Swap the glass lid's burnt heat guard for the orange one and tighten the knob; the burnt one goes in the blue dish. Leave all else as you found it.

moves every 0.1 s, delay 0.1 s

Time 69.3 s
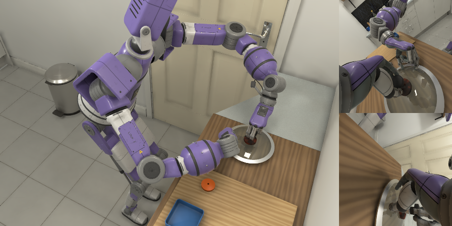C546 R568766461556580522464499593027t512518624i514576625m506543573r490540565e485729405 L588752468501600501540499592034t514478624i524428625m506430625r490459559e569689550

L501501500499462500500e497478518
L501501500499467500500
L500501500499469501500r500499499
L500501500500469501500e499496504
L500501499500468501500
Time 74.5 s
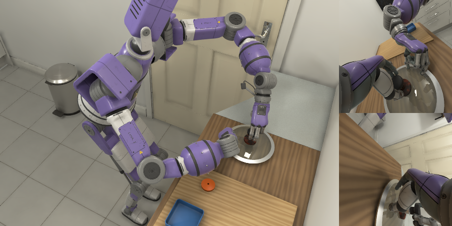C546 R568766461556580522464499593027t512518624i514576625m506543573r490540565e485729405 L587752468500600501523499597048t515485624i524422625m507422625r490460566e569681556

L501501499500551500500
L501501498500553500500
L501501499500549500500e499504446
L501501499501535500500
L502500499501522499500
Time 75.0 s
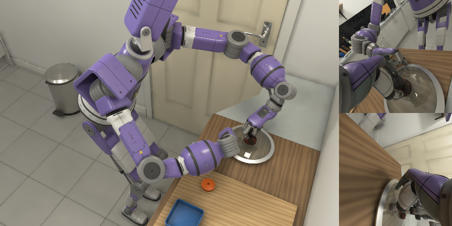C546 R568766461556580522464499593027t512518624i514576625m506543573r490540565e485729405 L587752468499600499590501545048t515485624i524422625m507422625r490460566e570690535

L502501500501512499500
L502501500501505499500
hold
hold
Lt500495500i500504500m500505500
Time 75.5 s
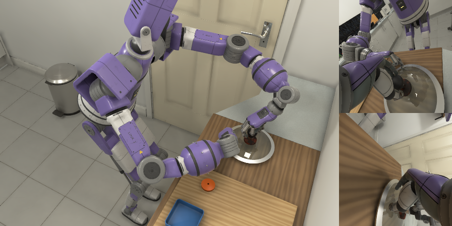C546 R568766461556580522464499593027t512518624i514576625m506543573r490540565e485729405 L587752468500600500595500530048t515485624i524422625m507422625r490460566e569690527

Li500505500
Lt500495500i500505500m500505500
Lt500496500i500505500m500505500
Lt500501500i500505500m500505500
Li500502500m500506500
Lt500495499m500502499
Lt501486498i499504499m499504498r500500498
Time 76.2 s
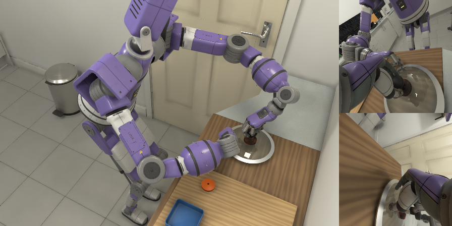C546 R568766461556580522464499593027t512518624i514576625m506543573r490540565e485729405 L587752468500600500595500530038t515482624i524429626m507430626r490460566e569690527

Lt501484497i499507498m499506497r500500497
Lm499507497
L502501500500495500500t501485497i499509498m500509497r500500497
L502501500500481500500r500500497
L502501500500466500500t501484497e504497539
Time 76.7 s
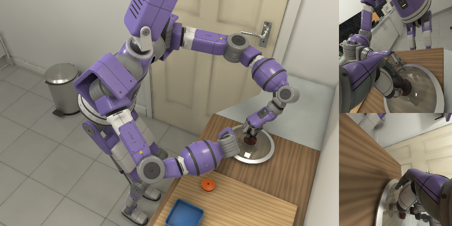C546 R568766461556580522464499593027t512518624i514576625m506543573r490540565e485729405 L587752468501600500593499536035t515479624i524429625m506429625r490460562e569690528

L502501500500456500500i499510498m500509497r500500497
L502501500499450501500e499492551
L502501500499448501500t501483496i499509498r500499497
L502501500499452500500
L502501500499459500500e497478523
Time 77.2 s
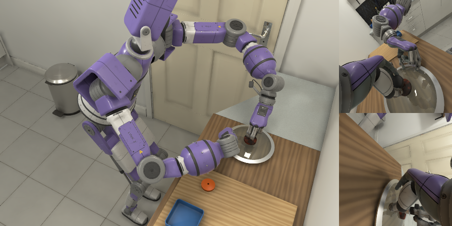C546 R568766461556580522464499593027t512518624i514576625m506543573r490540565e485729405 L588752468500600501535499594034t515479624i524429625m507430625r490459558e569686551

L502501500499466500500r500499499
L502501500499469500500e498471504
L501501500499469501500e498476501
L501501500500471501500e499492501
L501501500500472501500
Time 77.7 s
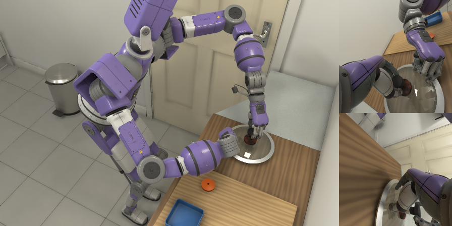C546 R568766461556580522464499593027t512518624i514576625m506543573r490540565e485729405 L587752468500600501469500595034t514479624i524429625m507430625r490458556e568673557

L501501500500468500500
L501501500500461500500
L502501499500455500500t504483496r500499499
L502501499500451500500e505509474
L502501499500450500500
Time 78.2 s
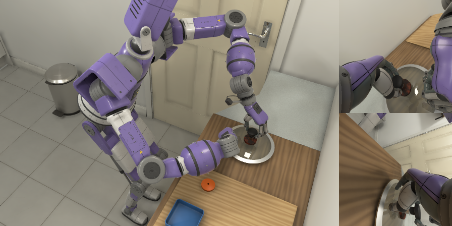C546 R568766461556580522464499593027t512518624i514576625m506543573r490540565e485729405 L588752468499600500419500558034t514479624i524430625m507430625r490457556e569678555

L501501499500448500500e504507457
L501502500501448500500
L501501499501448500500e500510454
L501501499501452500500
L501501499501464500500
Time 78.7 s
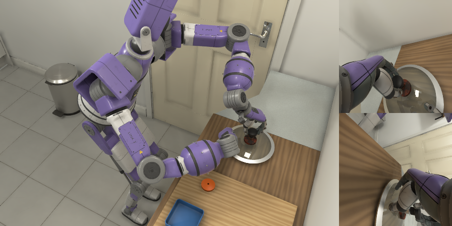C546 R568766461556580522465499593027t512518624i514576625m506543573r490540565e485729405 L588752468500600499405500469034t514479624i524430625m506430625r490457555e570682535

L501501499501478500500
L501501500501489501500
hold
Lt504482496m500508498
hold
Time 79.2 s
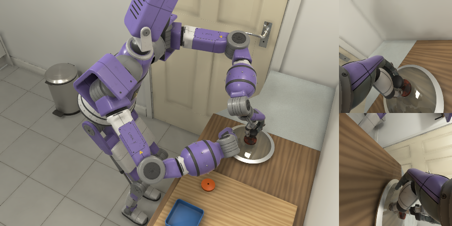C546 R568766461556580522464499593027t512518624i514576625m506543573r490540565e485729405 L588752468500600499417500444034t515479624i524430625m506430625r490457555e569685526

L501501499
L501499499
L501496499
L502494499
hold
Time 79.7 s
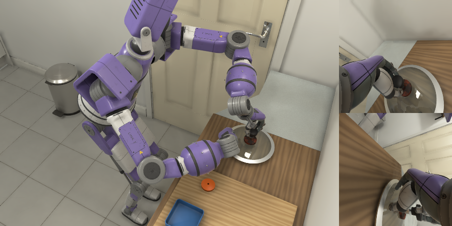C546 R568766461556580522464499593027t512518624i514576625m506543573r490540565e485729405 L587751468500600500417500444034t516479624i524430625m507430625r490457555e569685526

L501499500
Le500496500
hold
hold
L501501500500501500500t500482496m499507498
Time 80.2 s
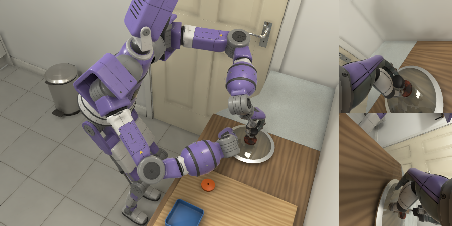C546 R568766461556580522464499593027t512518624i514576625m506543573r490540565e485729405 L588750468500600500417500444034t516479624i524430625m507430625r490457555e569683526

R501510500t503500500 L501497500500505498500
R501508500t503499500i502501500m500500501 L501493500501510496500
R501505500t503498500i502502500m500500502r500500501 L502490501501514495500
R501502500t503498500 L503490503500517495500
R501499500t502498500i501502500 L503491504500518494500
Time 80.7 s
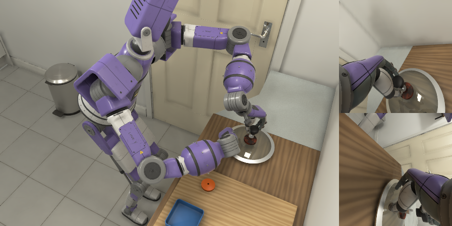C546 R569766461556580522465499594028t513517624i514577625m506543574r490540566e485729405 L588746468506600500409505458034t515479624i524430625m506430625r490457555e570681529

R502495501499500501500t502498500 L504492506500518494500e501489519
R502492501t500499500 L506493508500518494500
R502491501 L508495509500517494500
R503490501 L509497510500517493500
R504489502 L510498510500518493500
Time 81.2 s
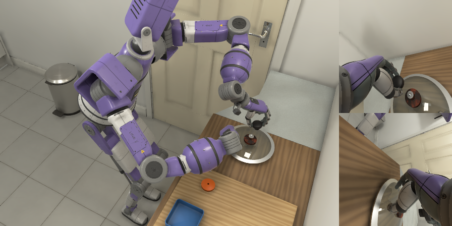C546 R569762461555581521465500594031t515515624i515579625m506543574r490540566e487727405 L592743472517598496402517490034t515479624i524430625m506430625r490457555e570677540

R505490502 L509498511500518494500e496495528
R507491502 L509498511501518494500
R508492503 L510498511500518494500
R508494503500500501500 L510499511500518494500
R509493504 L510498511500517494500
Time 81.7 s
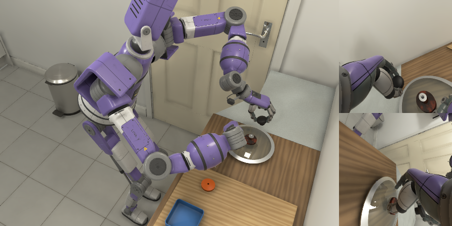C546 R573757462555581521465500594031t515515624i515579625m506543574r490540566e490724406 L597741477526596490407528522034t515479624i524430625m506430625r490457555e568675557

R510494504 L509498511500518493500
R511496504 L510498512500518493500
R511497504 L510498512500518494500e488499528
R510497504 L510498511500517494500
R510498503 L510497511500518494500
